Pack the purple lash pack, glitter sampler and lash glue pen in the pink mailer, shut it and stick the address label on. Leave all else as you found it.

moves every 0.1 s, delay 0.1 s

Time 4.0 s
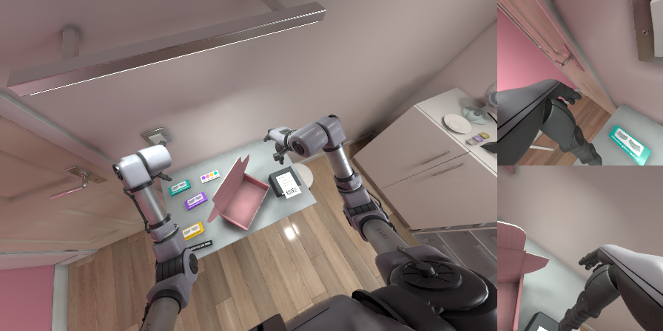C565 R531645334500600500460500592096t515488623i526605624m505606625r484606622l460602603e596639271 L411658306500600501599500510096t515512623i526395624m505394625r484394622l460398603e455640233

hold
L499500500
L496501499501499502500
L489502497503497506500
L482504495506495510500
L476504493508494514500
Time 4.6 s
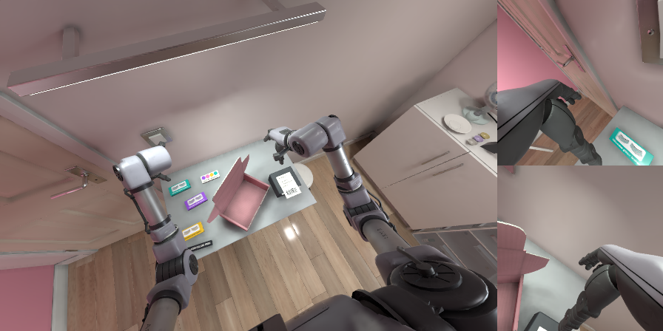C565 R531645334500600500460500592096t515488623i526605624m505606625r484606622l460602603e596639271 L409658306496600503599503512096t515512623i526395624m505394625r484394622l460398603e455640232

L471503490510494518500
L467500488512494522500
L465496485515495526500
L467491483516497528500
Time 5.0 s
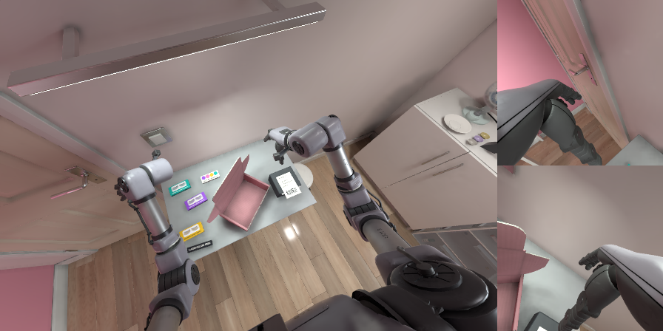C565 R531645334500600500460500592096t515488623i526605624m505606625r484606622l460602603e596639271 L396659303472595515594525523096t515512623i526395624m505394625r484394622l460398603e456645224

L471486482517501530500
L477481482518505531500
L486477483518510531500
L497476486516516530500
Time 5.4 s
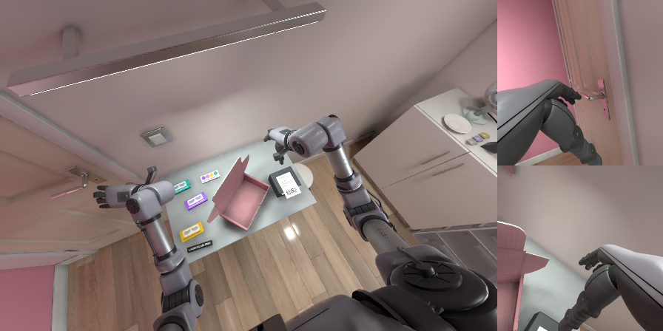C565 R531645334500600500460500592096t515488623i526605624m505606625r484606622l460602603e596639271 L382652297437569536578554532096t515512623i526395624m505394625r484394622l460398603e459652209

L510478489514521528500
L523483492512526524500
L533490495508530520500
L542499495504534516500
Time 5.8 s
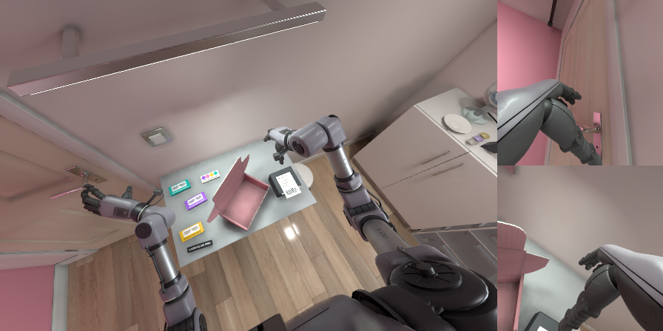C565 R531645334500600500460500592096t515488623i526605624m505606625r484606622l460602603e596639271 L385642293432533566561575526096t515512623i526395624m505394625r484394622l460398603e463656191

L549508494499536511500
L552516491495535505500
L554523487491534501500e509494457
L551528483488531498500e509492461
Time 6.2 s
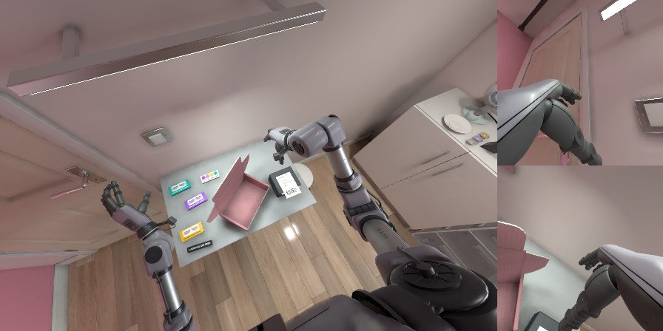C565 R531645334500600500460500592096t515488623i526605624m505606625r484606622l460602603e596639271 L406644291467524591554584497096t515512623i526395624m505394625r484394622l460398603e467655172

L547531479485528496500
L542531477484524495500
L536530475484520494500
L532528475484516494500
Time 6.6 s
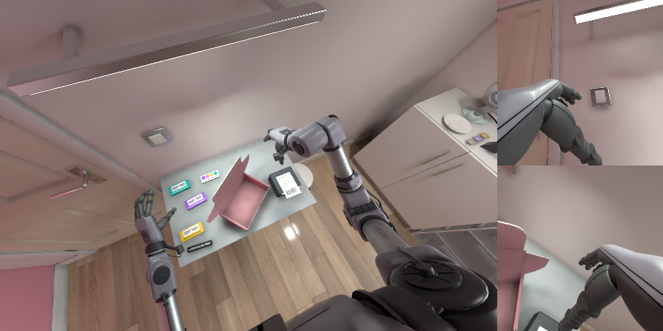C565 R531645334500600500460500592096t515488623i526605624m505606625r484606622l460602603e596639271 L425656284502540591550579464096t515512623i526395624m505394625r484394622l460398603e470652157

L525524477485512494500
L519519481488509495500
L512512487492506497500
L506507493496504499500
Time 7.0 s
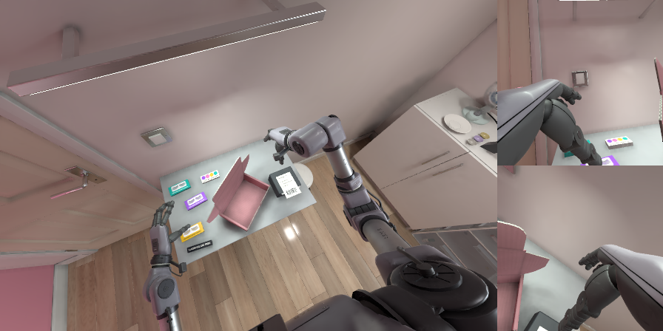C565 R531645334500600500460500592096t515488623i526605624m505606625r484606622l460602603e596639271 L439668273525559577545563437096t515512623i526395624m505394625r484394622l460398603e472648148

L502503497498502499500
hold
hold
hold
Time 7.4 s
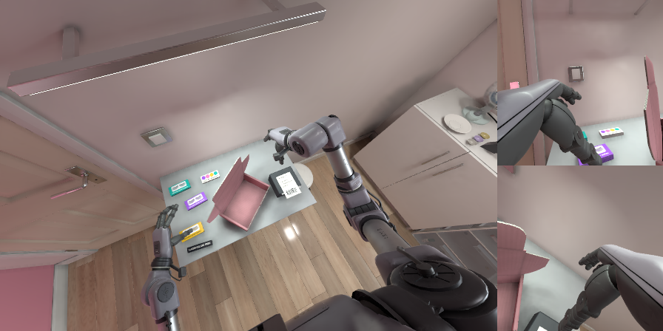C565 R531645334500600500460500592096t515488623i526605624m505606625r484606622l460602603e596639271 L441670271529562573544559432096t515512623i526395624m505394625r484394622l460398603e472648147

hold
R498500500500500501500
R495500499499501504500
R491501497499502509500
R486501496498504514500
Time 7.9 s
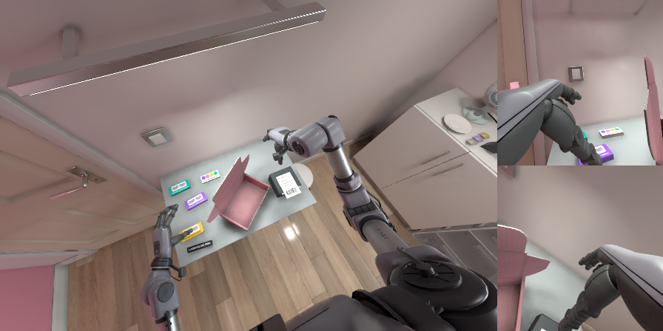C565 R529645334496600499461499592096t515488623i526605624m505606625r484606622l460602603e596640271 L440670271529562573544559432096t515512623i526395624m505394625r484394622l460398603e472648147

R481500494496505519500
R477498492494507524500
R475495491492509528500
R474491490488510533500
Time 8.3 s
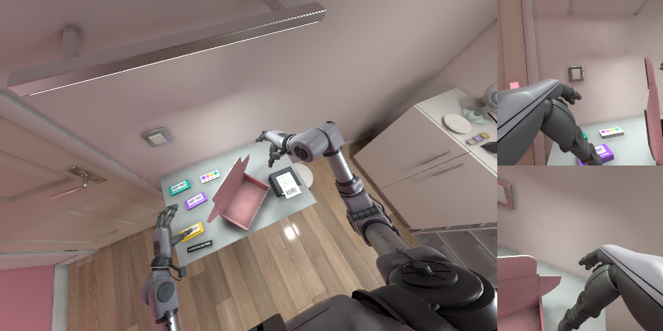C565 R521645331472596496468495595096t515488623i526605624m505606625r484606622l460602603e598640267 L440670271529562573544559432096t515512623i526395624m505394625r484394622l460398603e472648147

R474486489485512538500
R478480490481514541500
R483474492476516545500
R492470498472517547500
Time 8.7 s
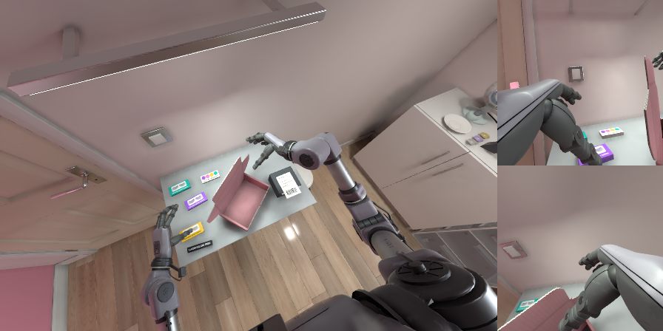C565 R508636326422561487488506599096t515488623i526605624m505606625r484606622l460602603e603642261 L440670271529562573544559432096t515512623i526395624m505394625r484394622l460398603e472648147

R503468504469519549500
R514467510465521552500
R527471517463521553500
R541476525460522556500
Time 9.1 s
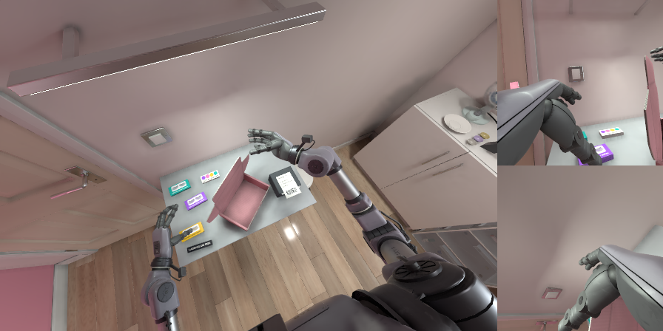C565 R508622328400500496497540591096t515488623i526605624m505606625r484606622l460602603e609642252 L440670271529562573544559432096t515512623i526395624m505394625r484394622l460398603e472648147

R554486530460523557500
R565498533460525557500
R572512532463526555500
R578523527466527554500e511496478
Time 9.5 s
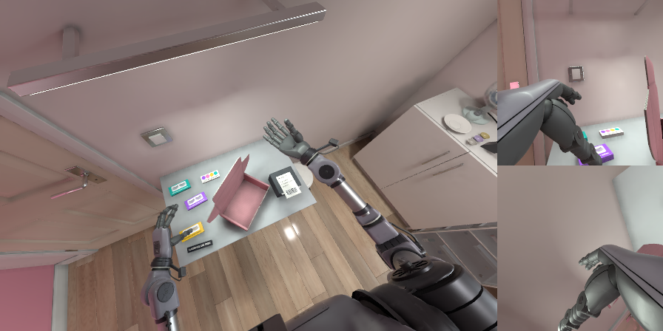C565 R535614344442437552469576557096t515488623i526605624m505606625r484606622l460602603e616640243 L440670271529562573544559432096t515512623i526395624m505394625r484394622l460398603e472648147

R581534520469528552500e512495479
R583542513473529550500
R580548504477530545500
R574549496481529540500
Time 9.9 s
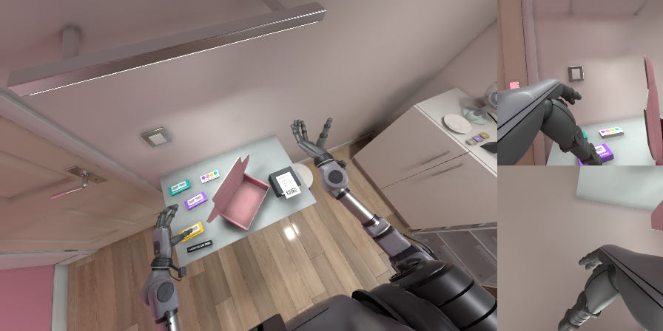C565 R571628352515450586436562546096t515488623i526605624m505606625r484606622l460602603e621637235 L441670271529562573544559432096t515512623i526395624m505394625r484394622l460398603e471648147

R568549489484529536500
R560545484488528531500
R551540481490526526500
R542533480493522520500
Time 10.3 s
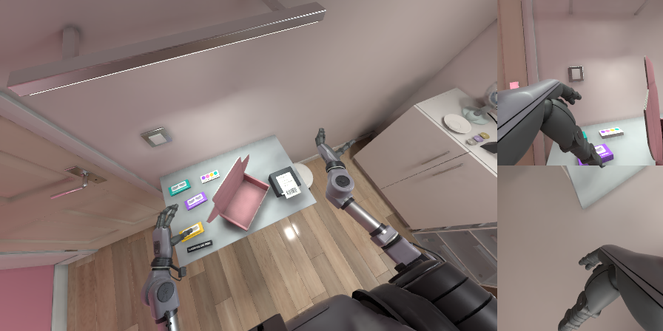C565 R600649347564488576433540563096t515488623i526605624m505606625r484606622l460602603e625634229 L440670271529562573544559432096t515512623i526395624m505394625r484394622l460398603e472648147

R533526482495518515500
R524520485496514511500
R514512491498509507500
R507506495499505503500
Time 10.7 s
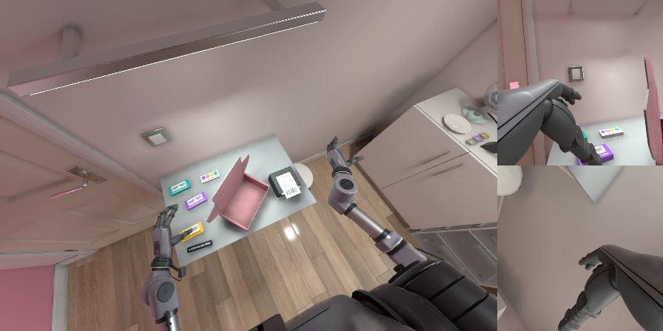C565 R613660340580508559442532575096t515488623i526605624m505606625r484606622l460602603e627633226 L440670271529562573544559432096t515512623i526395624m505394625r484394622l460398603e472648147

hold
hold
R499499501
hold
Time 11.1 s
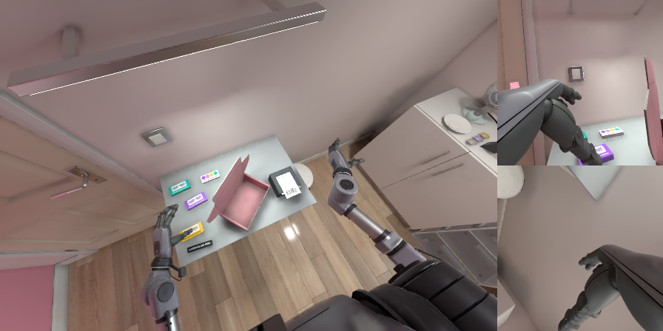C565 R614661339582509557443531576096t515488623i526605624m505606625r484606622l460602603e627633225 L440670271529562573544559432096t515512623i526395624m505394625r484394622l460398603e472648147

hold
Lr501508501l500501501
Lr503538496l504520506
Lr505562470l511551497
Lr504553450l512561470
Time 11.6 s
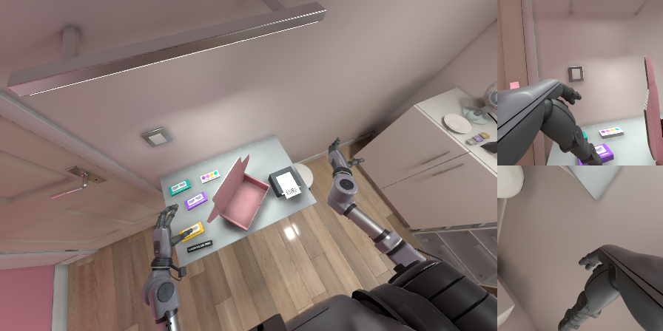C565 R614661339582509557443531576096t515488623i526605624m505606625r484606622l460602603e627633225 L440670271529562573544559433096t515512623i526395624m505394625r484399622l461399604e472648147

Lr501527454l508540452
Lr500505473l502514463
Lr500500491
Lr500499496l500500495
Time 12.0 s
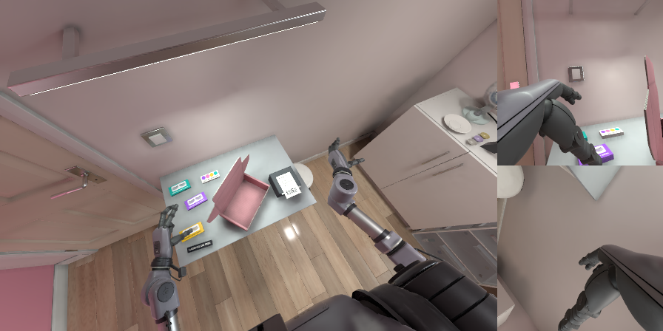C565 R614661339582509557443531576096t515488623i526605624m505606625r484606622l460602603e627633225 L440670271529562573544559433096t515512623i526395624m505394625r489460570l473463565e472648147

Lr500500498l500499497
Rr501492501l500499501
Rr503462496l504480506
Rr505438470l511449497
